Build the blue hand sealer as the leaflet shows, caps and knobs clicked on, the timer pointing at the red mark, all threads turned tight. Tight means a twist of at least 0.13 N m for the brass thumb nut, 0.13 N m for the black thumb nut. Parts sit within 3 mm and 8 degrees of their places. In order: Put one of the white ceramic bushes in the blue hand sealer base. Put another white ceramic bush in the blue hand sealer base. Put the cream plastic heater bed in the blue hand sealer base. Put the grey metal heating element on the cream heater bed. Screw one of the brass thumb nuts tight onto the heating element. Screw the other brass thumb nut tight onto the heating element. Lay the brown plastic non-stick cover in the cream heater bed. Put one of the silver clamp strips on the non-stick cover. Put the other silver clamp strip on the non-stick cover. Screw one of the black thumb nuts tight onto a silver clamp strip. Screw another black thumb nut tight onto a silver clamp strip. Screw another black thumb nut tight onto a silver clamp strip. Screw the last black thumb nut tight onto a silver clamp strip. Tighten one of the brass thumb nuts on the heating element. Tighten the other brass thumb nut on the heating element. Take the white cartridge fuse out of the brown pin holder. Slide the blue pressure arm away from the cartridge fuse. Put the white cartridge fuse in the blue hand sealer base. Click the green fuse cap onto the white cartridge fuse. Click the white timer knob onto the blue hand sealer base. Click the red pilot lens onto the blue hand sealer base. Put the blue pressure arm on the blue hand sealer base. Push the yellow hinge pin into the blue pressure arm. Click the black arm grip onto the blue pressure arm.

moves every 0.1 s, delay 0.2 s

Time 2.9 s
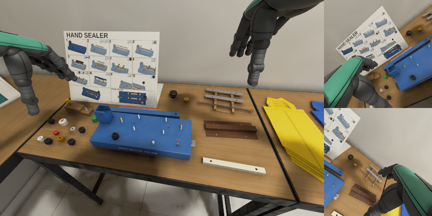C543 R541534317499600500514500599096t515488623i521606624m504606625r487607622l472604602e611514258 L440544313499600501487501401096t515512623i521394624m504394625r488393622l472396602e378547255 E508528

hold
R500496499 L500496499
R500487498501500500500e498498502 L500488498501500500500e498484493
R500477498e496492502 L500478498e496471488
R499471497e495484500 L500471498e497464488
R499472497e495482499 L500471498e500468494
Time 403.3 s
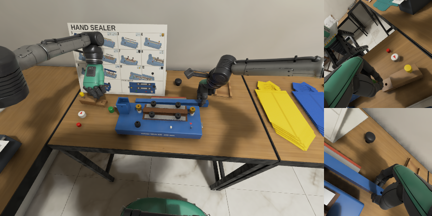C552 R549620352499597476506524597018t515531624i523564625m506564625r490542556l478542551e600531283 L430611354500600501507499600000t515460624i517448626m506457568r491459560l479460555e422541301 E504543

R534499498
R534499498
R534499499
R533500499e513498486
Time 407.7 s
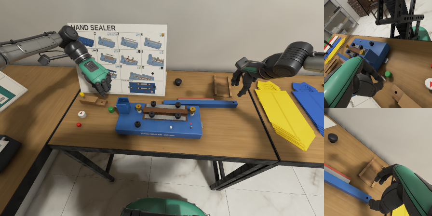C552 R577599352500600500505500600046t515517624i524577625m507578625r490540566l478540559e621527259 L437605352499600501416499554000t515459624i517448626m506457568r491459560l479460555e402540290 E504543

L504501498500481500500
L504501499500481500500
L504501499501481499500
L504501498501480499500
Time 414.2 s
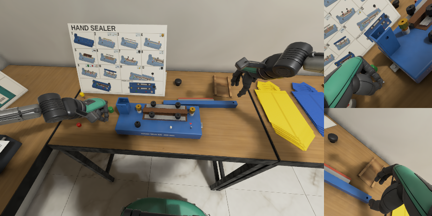C552 R577600352500600500505500600046t515517624i524577625m507578625r490540566l478540559e621527259 L438622331501600501464501407000t511457624i517450625m506456566r490458559l479459553e375538251 E504543

L496501496500504500500t505492498i501507498m500500501r500500499l501500500
L498501498t505491498i501509497r500501501l501500501
L499497499t505493498i501505498
L499492499t505487496i501511496m500500502r500501502l500501502
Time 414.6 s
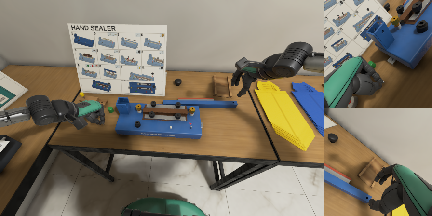C552 R577599352500600500505500600046t515517624i524577625m507578625r490540566l478540559e621527259 L436622329501600501456501410000t511458624i517450625m506456565r490458557l479459552e375538248 E504543

L500487499t505499500i500499500m500501503r500501503l500501502
L500485499m500501505r500501504l500501504
L500484500t505491498i501506498m500500505r500501504
L500484500t504489497i501509497m500499498r500499498l500499499
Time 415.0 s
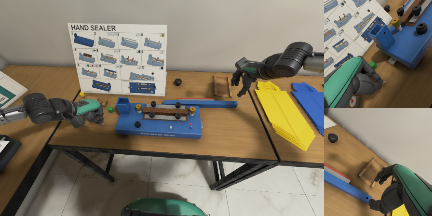C552 R577599352500600500505500600046t515517624i524577625m507578625r490540566l478540559e621527259 L436618328500600500456501410000t511459625i517449625m506456568r490459560l478460554e374537246 E504543

L500486500t504494498i501506498m500500497r500500497l501499498
L500488500t504497499i501503499m500500498r500499498
L500493500i501503499m500500501r500500501l501501501
L500497500t504495498i501504498
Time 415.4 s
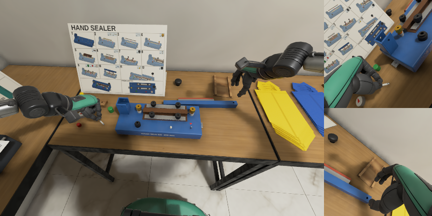C552 R577599352500600500505500600046t515517624i524577625m507578625r490540566l478540559e621527259 L436612328500600500456501410000t511458624i517449626m506456568r490459560l479459554e374537243 E504543

Lt503495498l500500501
Li501504499
Lt503496499i501505499
Lt502502501i499495502
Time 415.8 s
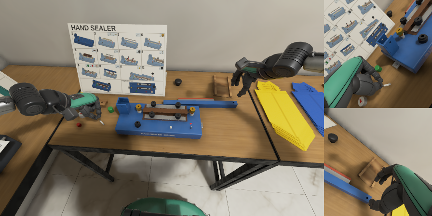C552 R577599352500600500505500600046t515517624i524577625m507578625r490540566l478540559e621527259 L436611328500600500456500410000t512458624i518448625m506456569r490459561l479460556e374537243 E504543

Lt501520503i498475503m500501501
Lt499536503i497461502m500501504r500500502l500500501
Lt502542500i499454497m500500505l500501502
Lt503533497i500469496r500500503l500501503
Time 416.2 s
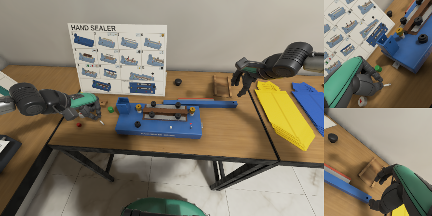C552 R577599352500600500505500600046t515517624i524577625m507578625r490540566l478540559e621527259 L436611328500600500456500410008t513469626i517435628m506457569r490459561l479460556e374537243 E504543

Lt502522495i500481495
Li500492497r500500502l500500502
hold
Lt500501500i499500500r500501501
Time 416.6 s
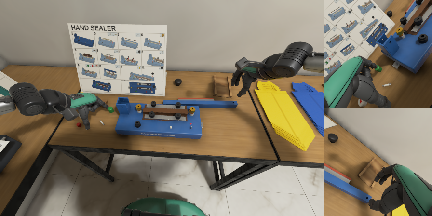C552 R577599352500600500505500600046t515517624i524577625m507578625r490540566l478540559e621527259 L436611328500600500456500410069t515510624i516396624m506456574r490459564l478461559e374537243 E504543

Lr500501501
hold
hold
hold
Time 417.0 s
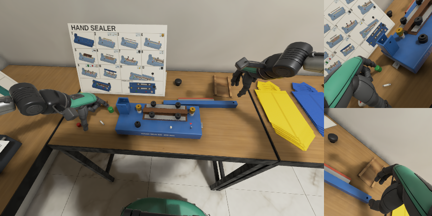C552 R577599352500600500505500600046t515517624i524577625m507578625r490540566l478540559e621527259 L436611328500600500456500410072t515512623i515395624m506456574r490460566l478461560e374537243 E504543

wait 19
Le500500501
L499499499499501498500t500494501i500505501e500500498
L498499498498502495500t500489501i500511501e499499496
L496498497496502490500t500489501i500513501e498498493
L493497497495503487500t500490499i500513493e498497492
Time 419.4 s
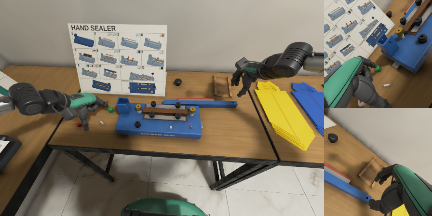C552 R577600352500600500505500600046t515517624i524577625m507578625r490540566l478540559e621527259 L436611328504600499455501411062t515506624i515401625m506456574r490460566l478461560e374537243 E504543

L491497496494504484500t500490493i500513486
L491496497494504483500t500488486i501512484
L492496497493504482500t501489484i502510489e499500498
L493496497493504481500t501490489i502510496e500500502
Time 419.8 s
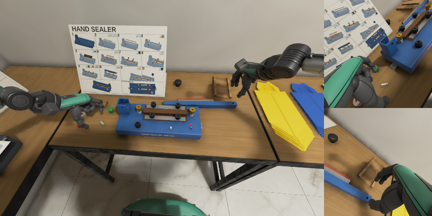C552 R577600352500600500505500600046t515517624i524577625m507578625r490540566l478540559e621527259 L433610326524597490451503413037t515491618i515420612m506456574r490460566l478461560e373536240 E504543

L493497497494505481500t501488494i501510499e500501505
L493497497494505481500t501490498i501511500e500503508
L497499498495505481500t501490499i500505500e502504512
L502502500496505481500i501504500e503507516
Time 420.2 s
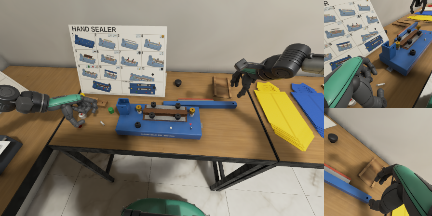C552 R577600352500600500505500600046t515517624i524577625m507578625r490540566l478540559e621527259 L431608324550584478446510416015t517476606i517435608m506456574r490460566l478461560e374537241 E504543

L509506502498504481500t500495500i500502500e505511521
L515511504499504481500t499505500i500502499e506527518
L523515508501504481500t500502499i501505498m500500498r500500498l501500498e513568500
L528522510502504480500t501498500i500501500m500500501r499500500l501500500e521587497
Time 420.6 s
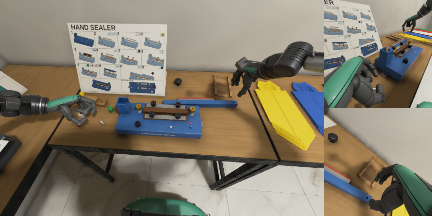C552 R577599352500600500505500600046t515517624i524577625m507578625r490540566l478540559e621526259 L434609324565571473445520419010t517471606i518437608m506456574r490460566l478461560e375540248 E504543

L524530510502503485500t501497500m500500501r500500501e524589495
L510532510502500493500t500498501r500500501l500500501
L494531507501497505500t500499499i500502499m500500499
R499500499 L485521503500498515500t500498500i500499500m499500500
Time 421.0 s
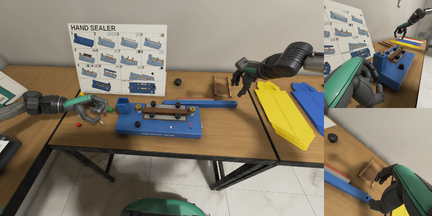C552 R577600352500600500506500600046t515517624i524577625m507578625r490540566l478540559e621526259 L444614328569565469440528425008t518470606i518438608m506456574r490460566l479461559e380559252 E504543

L487505503500501520500t500499500i500499500m500500501
L490503502500502520500m500500501
L491504502500502519500
L492505502500501517500
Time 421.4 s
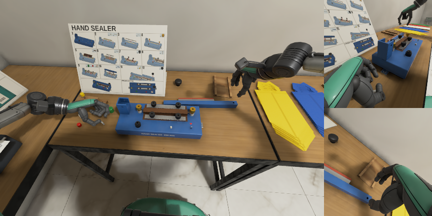C552 R576600352500600500506500600046t515517624i524577625m507578625r490540566l478540559e621526259 L438622329549581468435510425007t517469606i518437607m506456575r490460566l479461560e380559251 E504543

L493505501500501512500
L496505500500501506500
L499504500
L500502500500500501500
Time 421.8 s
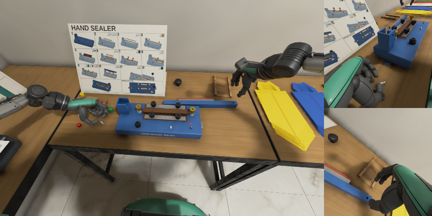C552 R576600352500600500505500600046t515517624i524577625m507578625r490540566l478540559e621526259 L435624330536587467433500426007t517469606i518437607m506456575r490460566l479461560e380557252 E504543

L500500500
hold
hold
L499501500
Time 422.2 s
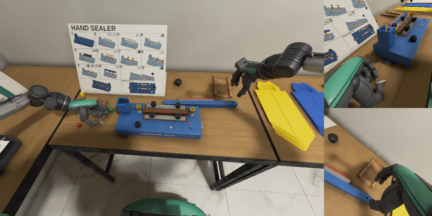C552 R576600352500600500505500600046t515517624i524577625m507578625r490540566l478540559e621526259 L435624330536588467433500426007t517469606i518437607m506456575r490460566l479461560e380557252 E504543

L498503500
L499505500
L499506500
L500505500
L500504500t500497500i500502500
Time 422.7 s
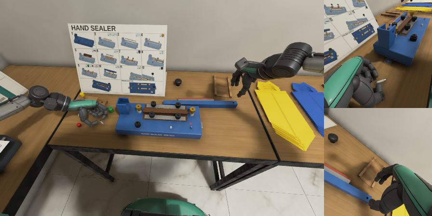C552 R576600352500600500505500600046t515517624i524577625m507578625r490540566l478540559e621526259 L434626330536587468433500426007t517469606i518437607m506456575r490460566l479461560e380558253 E504543

Lt500495500i500504500
L500500499501501500500i500504500
Li501505500
L500500500500500500500i501505500
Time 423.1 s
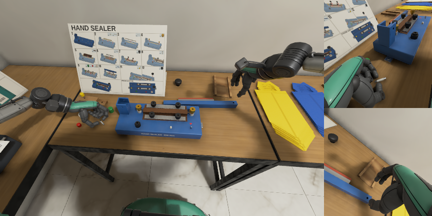C552 R576600352500600500505500600046t515517624i524577625m507578625r490540566l478540559e621526259 L434627330536588468433500426002t518466606i518440608m506456575r490460566l479461560e380559253 E504543

Lt500499500i500505500
Lt500498500i500505500
Lt500497500i500504500
hold
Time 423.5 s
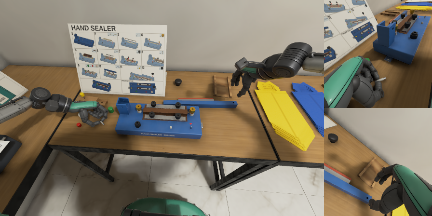C552 R576600352500600500505500600046t515517624i524577625m507578625r490540566l478540559e621526259 L434627330536588468433500426000t518463606i519445608m506457574r490460566l479461560e380559253 E504543

Lt500500499i500502499m500500499
Lt500498497i501504497m500500497r500500497l500500498
Lt500498498
Li500503498m500500497r500500497l501500497
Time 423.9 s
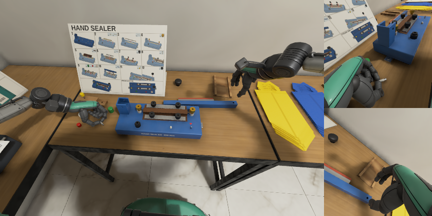C552 R577600352500600500505500600046t515517624i524577625m507578625r490540566l478540559e621526259 L434627330536588468433500426000t518463606i519447608m506457574r490460566l479461560e380559253 E504543

L500498500i500502499m500500497r500500497
L500497500m500500497l500499498
L500494500r500499498
L500492499
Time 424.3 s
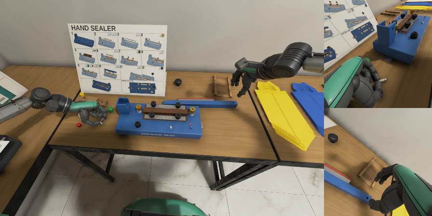C552 R576600352500600500505500600046t515517624i524577625m507578625r490540566l478540559e621526259 L434627330536588468433500426000t518463606i519447608m506456570r490460562l479461556e380559253 E504543

L500490499
L500490499
L500490500
L500491500
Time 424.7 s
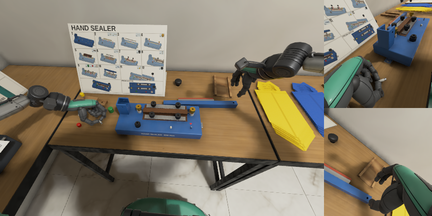C552 R576600352500600500505500600046t515517624i524577625m507578625r490540566l478540559e621526259 L434624330536588468433500426000t518463606i519447608m506456568r490459561l478460555e379557252 E504543

L500494500
hold
hold
hold
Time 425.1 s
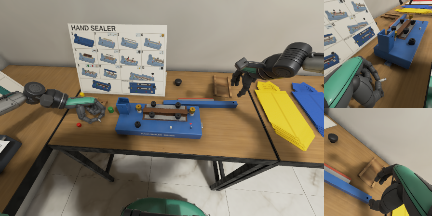C552 R576600352500600500505500600046t515517624i524577625m507578625r490540566l478540559e621526259 L434621330536588468433500426000t518463606i519447608m506456568r490459561l478460555e379555252 E504543

L500492500
L501483500501501500500
L505472499505504502500
L510467497508508504500
L513472496511511505500
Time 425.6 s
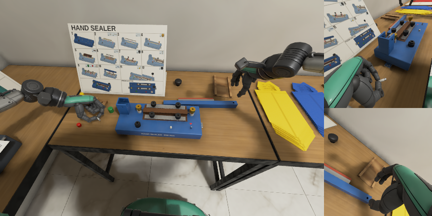C552 R577600352500600500505500600046t515517624i524577625m507578625r490540566l478540559e621526259 L435616330535588468432501427000t518463606i519447608m506456568r490459561l478460555e378552251 E504543

L515481495513512505500
L515486495514513505500
L515487495514513505500
L515487496515513505500
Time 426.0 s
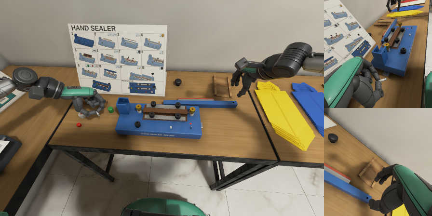C552 R576600352500600500506500600046t515517624i524577625m507578625r490540566l478540559e621526259 L440606329524595479421506439000t518463606i519447608m506456568r490459561l478460555e376548250 E504543

L515487495515513505500
L515488495515513505500
L515489495514513505500
L515490495514513504500
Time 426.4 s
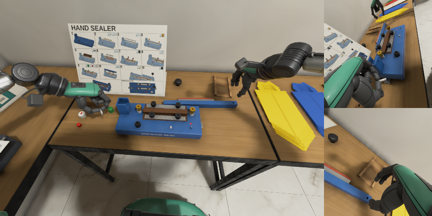C552 R576600352500600500505500600046t515517624i524577625m507578625r490540566l478540559e621526259 L445601328514599496411511457000t518463606i519447608m506456568r490459561l478460555e376545249 E504543

L514490494515512503500
L514491494516512502500
L514492494516513502500
L514493495515513501500
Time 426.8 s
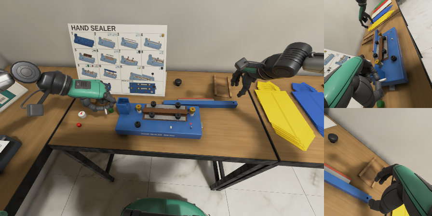C552 R576600352500600500505500600046t515517624i524577625m507578625r490540566l478540559e621526259 L452596326509598518403513479000t518463606i519447608m506456568r490459561l478460555e375543248 E504543

L514494495515513500500
L514496495515513499500
L513496495515513499500
L513497495516512498500
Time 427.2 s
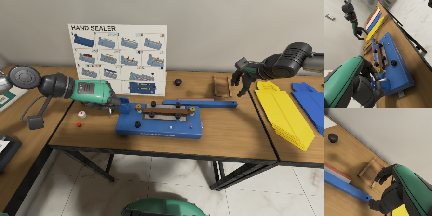C552 R576600352500600500505500600046t515517624i524577625m507578625r490540566l478540559e621526259 L458594325513592537401514500000t518463606i519447608m506456568r490459561l478460555e375541247 E504543

L513498495516512498500
L513499495515513497500
L512499495515513496500t501498500i501503498
L512500496515513495500
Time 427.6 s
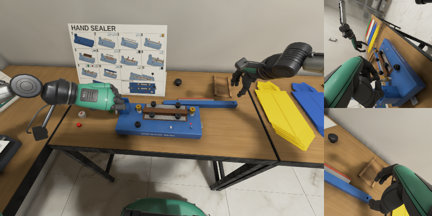C552 R576600352500600500505500600046t515517624i524577625m507578625r490540566l478540559e621526259 L463592324521583552403513519000t518463606i519447608m506456568r490459561l478460555e374539245 E504543

L512501496515513495500
L512502497515513495500
L512503497515513494500
L512503497514513494500e502513503
